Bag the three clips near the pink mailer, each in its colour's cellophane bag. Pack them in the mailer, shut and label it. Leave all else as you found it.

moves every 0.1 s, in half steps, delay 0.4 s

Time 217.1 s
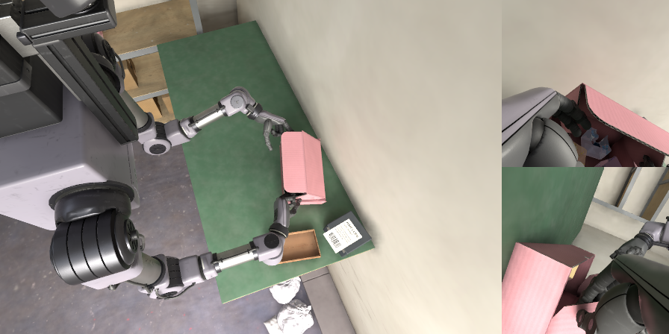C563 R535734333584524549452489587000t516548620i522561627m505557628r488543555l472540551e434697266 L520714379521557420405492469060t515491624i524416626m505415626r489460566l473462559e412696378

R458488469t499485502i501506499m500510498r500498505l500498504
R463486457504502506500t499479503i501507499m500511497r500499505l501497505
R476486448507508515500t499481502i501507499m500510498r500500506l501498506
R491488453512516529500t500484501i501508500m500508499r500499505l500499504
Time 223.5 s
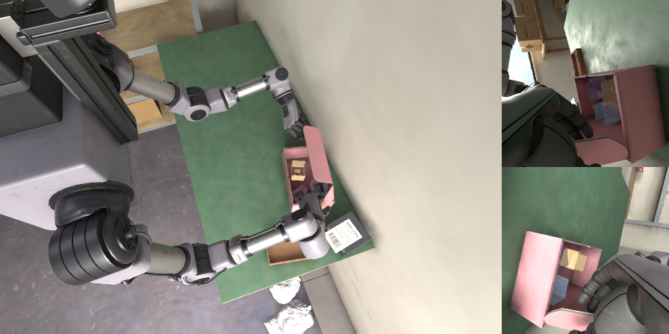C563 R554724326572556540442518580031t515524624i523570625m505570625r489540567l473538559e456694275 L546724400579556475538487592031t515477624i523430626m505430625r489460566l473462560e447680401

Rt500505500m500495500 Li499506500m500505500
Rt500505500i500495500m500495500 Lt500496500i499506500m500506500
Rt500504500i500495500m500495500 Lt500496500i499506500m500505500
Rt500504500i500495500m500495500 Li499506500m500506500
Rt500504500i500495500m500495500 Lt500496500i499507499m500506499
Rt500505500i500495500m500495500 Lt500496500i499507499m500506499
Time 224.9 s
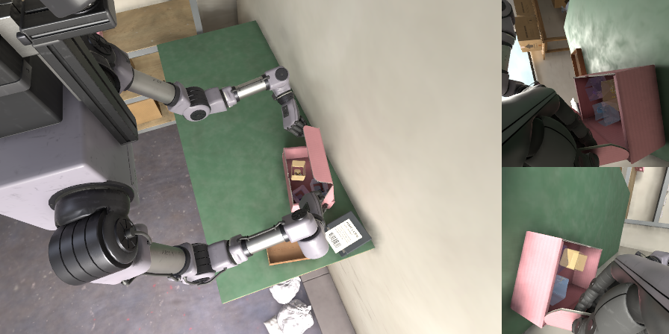C563 R553724326572556540442518580002t515538625i521554626m505555626r489540567l473538559e456694275 L546724400579556475538487592002t515464624i521448625m505447626r489460566l473462560e447680401

R500498500t502518493r500500497 L500500498498498500500t503481493i499511496m500510495r500500497l500500498
R500498498502502502500i499491496r500500497l500500498 L498498496496496502500r500500497l500500498
R498498498502504502500r500500497l500500498 L496498494496496504500r500500497l500500498
R498498498502504502500 L498498494496494502500r500500497l500500498
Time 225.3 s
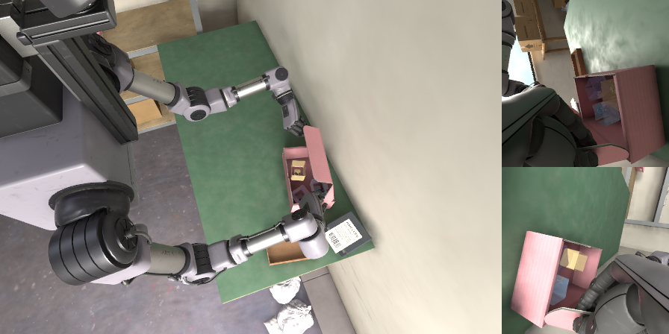C563 R553724326572556540442518580000t515540624i521553625m505554625r489540564l473538558e456694275 L546724400579556475538487592000t515462624i521449625m505447625r489460564l473462558e447680401

R496498502506506502500i499492497m500490495r500501497l500501498 L496500494494492502500
R494500506510510505500 L495500492490492501500r500499497l500499498
R491502509512512505500t503518493r500501498l500501498 L495500490488490501500
R491502511512514503500 L497500490490488501500
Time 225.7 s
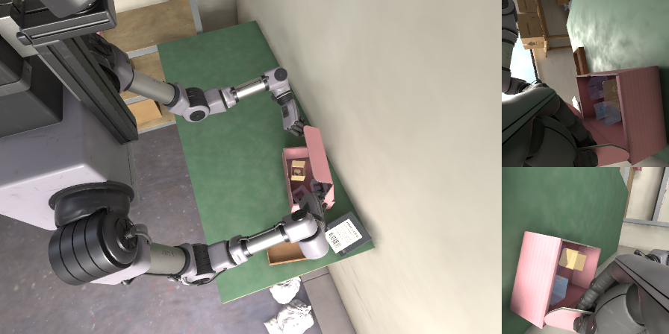C563 R553724326572557539443517580000t515540624i521553625m505554625r489540560l473538555e456694275 L546724399579556476536490593000t515462624i521450625m505448625r489460561l473462555e446681400

R491502513512514503500r500501499l500501498 L497500488490488499500r500499499l500499498
R491500513512512503500 L495502488490488499500
R491500513514512503500 L493502487488488499500
R491502511514510503500 L489500485488488499500r500499499l500499499
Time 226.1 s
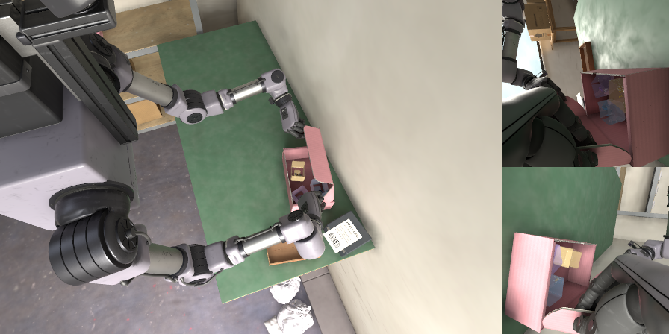C563 R552724327573557538448510585000t515540624i521553625m505554625r488541557l473539553e453695274 L545724397580556477530496595000t515462624i521450625m505448625r488459557l473461553e443683400

R489500511514510501500 L485500485490486499500
R489500511512510501500 L483500485490484497500
R489500513512508501500 L481500485490484497500
R489500513512506501500 L479500484490484497500
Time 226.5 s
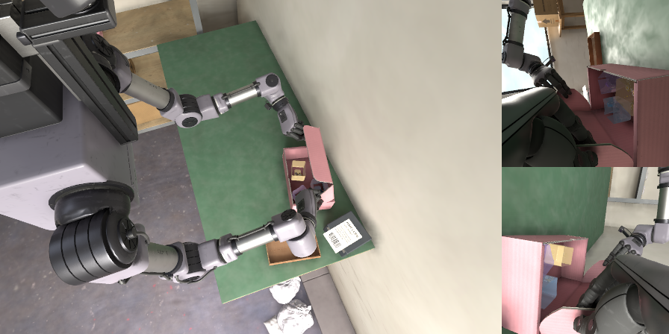C563 R550724330575555536456501590000t515541624i521553625m505554625r488542556l472539551e448695276 L544724395582554480521504598000t515462624i521450625m505448625r488458556l472460551e438686398

R487500513512508501500 L481500483492480497500
R487500515510512501500 L479502479492476497500
R487500515508516501500 L479502479494472500500
R487500515506518500500 L479500481494470500500
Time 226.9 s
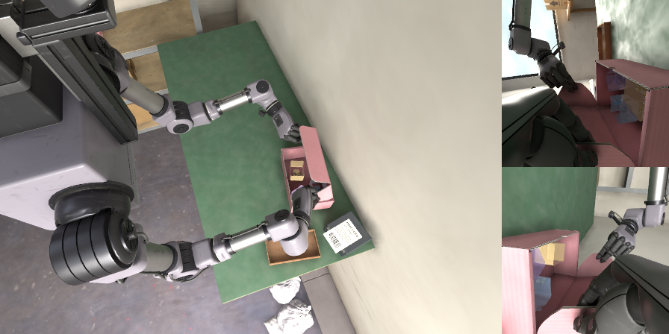C563 R548724333577552536463492592000t515541624i521553625m505554625r488542556l472539551e443696277 L540724392584552486510511599000t515462624i521450626m505448625r488457555l472460551e430690394

R487498511504514500500 L479500484496474500500
R488500505502504500500 L479500490498484500500
R490500501502496500500 L478500492500492498500
R492500499500492500500 L480500495500494498500
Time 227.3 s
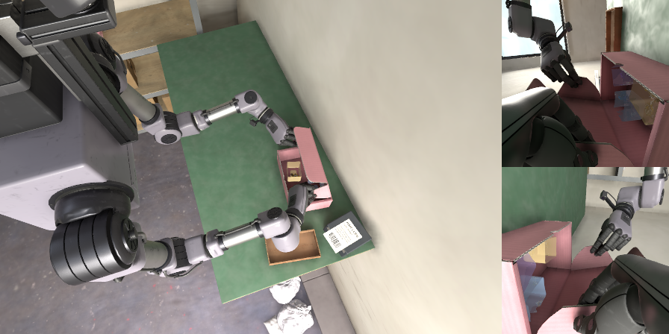C563 R546724335580551533471484595000t515541624i521553625m505554625r488542556l472539551e437696281 L536724388586551499492517598000t515462624i521450626m505449625r488457555l472460551e419695385

R490500499500492500500 L480500495500494500500
R492498499500494500500 L482500497500494500500
R492500499500496500500 L484500497500496500500
R494500500500496500500 L486500497500498500500
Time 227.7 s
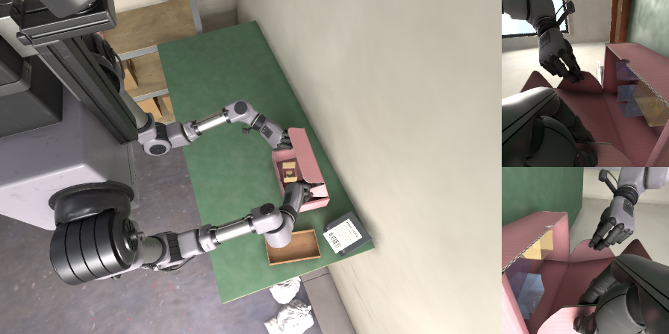C563 R543724337581550530476482595000t515541624i521553625m505554625r488542556l472539551e433696283 L531724386586550510478518596000t515462624i521450626m505449625r488457555l472460551e411696377

R496500500500496500500 L490500497500498500500
R498500500 L494500498500498500500
L498500498
hold
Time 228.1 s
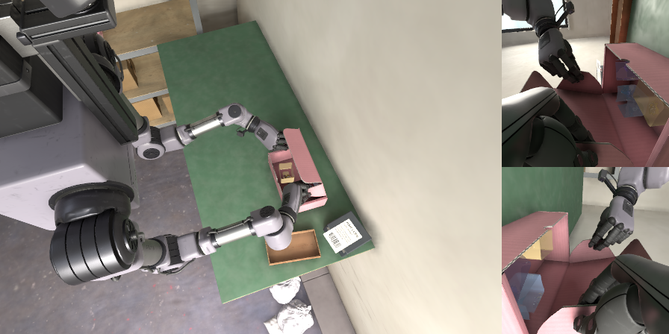C563 R541724337580550533471483594000t515541624i521553625m505554625r488542556l472539551e433696282 L527724386585550513474519595000t515462624i521450626m505449625r488457555l472460551e407696373

hold
R506504496498488498500t502509497i500495498m500495497 L504504506504510498500
R513506489496478494500t499500500i500499500m500499500 L507506515508522497500
R515502481492472493500t500499500i500501500m500501500 L506502523512530499500
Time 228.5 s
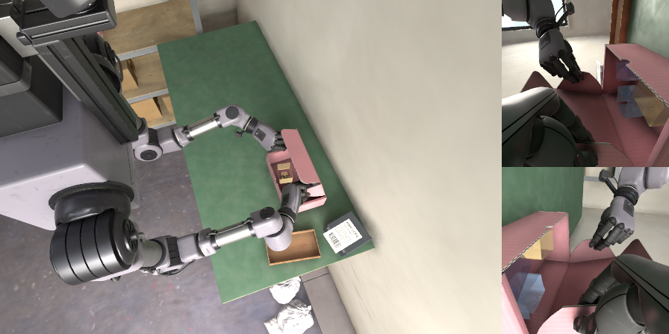C563 R540724336579550535470483594000t515541624i521553625m505554625r488542556l472539551e433696281 L526724385585550515473518594000t515462624i521450626m505449625r488457555l472460551e405696372

R512498477486468497500 L500498526514532503500
R512498475480468497500t500500499i500501500m500501500 L496498528520530507500
R516498475476472494500t500500499i500502500m500501500 L498498530522528508500
R516498477476476494500t500496500i500505500m500506500 L500498528522526508500t504482493i499512495m500508496
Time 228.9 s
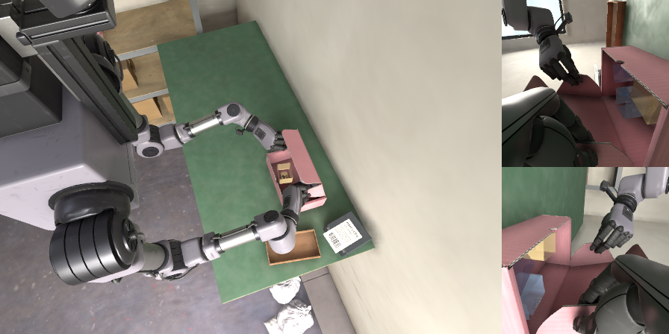C563 R542725336577549540462485591000t515540624i521554625m505554625r488542556l472539551e437697277 L526725387587549509481516597000t515462624i521450626m505449625r488457555l472460551e407697377

R511496483482482495500t500490500i501509500m500509499r500499504l500499504 L502496522518520505500
R503492484488488497500m500508500r500498506l501498505 L501496512512512503500
R491488485t500494500r500498507l500498506 L500500504
R479482481498498500500i500502500r500499505l500499505
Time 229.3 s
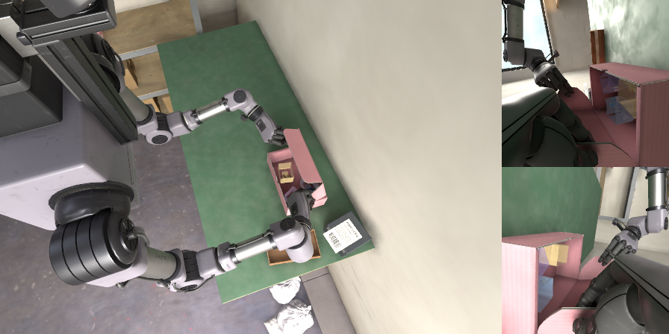C563 R544724331569552550442499581003t515538624i521555625m505556626r488542556l472539551e449695270 L526724392585552497503502600000t515462624i521450626m505448625r488457555l472460551e413695389

R472478476t500500501r500500504
R468476474498502504500
R465480478495508510500
R467494488488516521500
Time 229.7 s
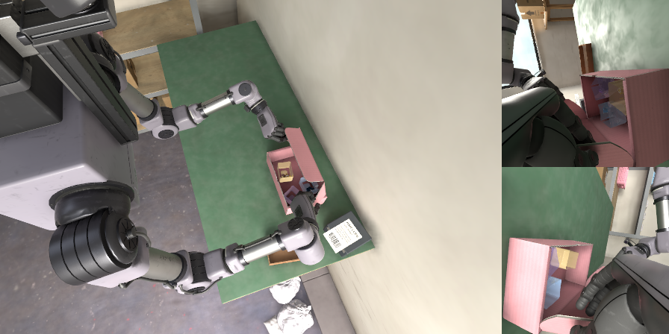C563 R545723327565556552434508575021t515529624i522564625m505564625r489540562l473537556e453695269 L526724395583555493513493599000t516462624i521450626m505449625r488457555l472460551e417694392

R470508502484524531500
R481520515483530537500
R490532521483532539500
R504540526484528535500
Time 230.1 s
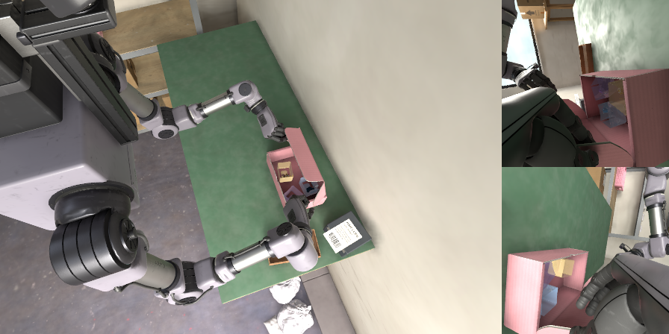C563 R538718321565559549436508576021t515529625i522565625m505565625r489540566l473537559e447695263 L526724395583555493513493599000t516462624i521450626m505449625r488457555l472460551e417694392

R512542531484522527500
R512534527488518521500
R509524519493512514500
R506514506495506508500
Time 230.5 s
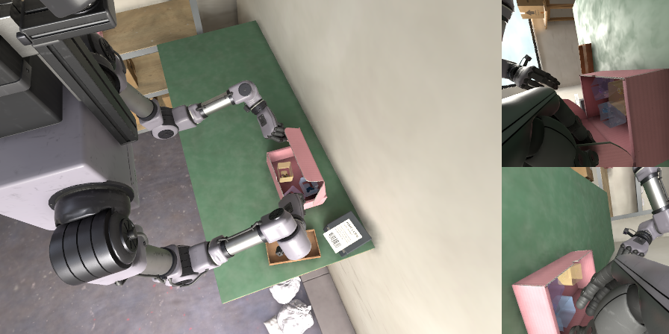C563 R533723323554579528452502588021t515529625i522565625m505565625r489540566l473537559e444696276 L526724395583555493513493599000t516462624i521450626m505449625r488457555l472460551e417694392

hold
Lt502482493
hold
L500500498
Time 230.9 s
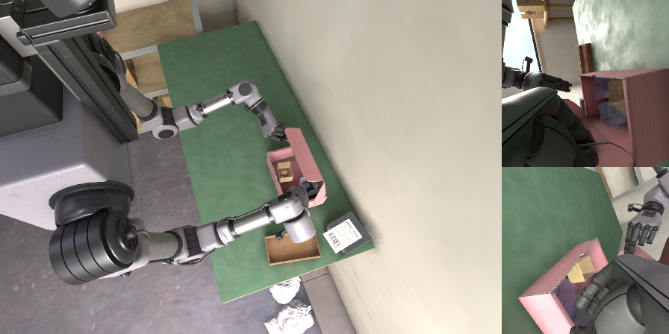C563 R535731328543589514464503593021t515529625i522565625m505565625r489540566l473537559e448694288 L526724395583555493513493599000t516462624i521450626m505449625r488457555l472460551e417694392

L502500496 B500501500
L503500492 B500503500
L503500488 B500506500
R500500502 L505500484 B500509500
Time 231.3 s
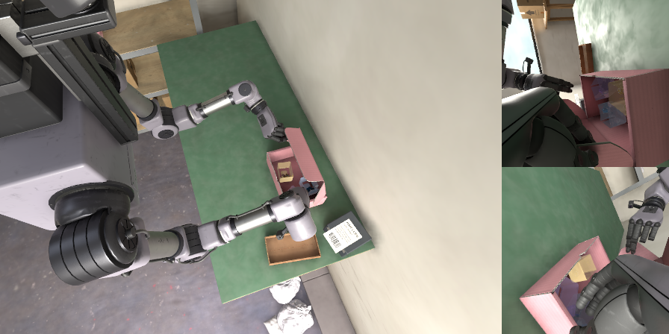C563 R535732328541590513464503593021t515529625i522565625m505565625r489540566l473537559e448694288 L526724395583555493513493599000t515462624i521450626m505449625r488457555l472460551e417694392

L505500480 B500511500
L508500476 B500513500
L508500472 B500514500
L508500472 B500515500
